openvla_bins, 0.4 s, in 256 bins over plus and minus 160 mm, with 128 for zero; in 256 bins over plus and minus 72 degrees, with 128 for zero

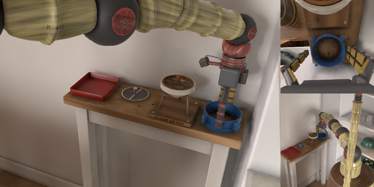R 255 69 909, -4 86 50, 38 -45 81, 132. Camera 538, 3 -86 -50

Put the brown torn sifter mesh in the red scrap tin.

124 90 105 131 94 98 211
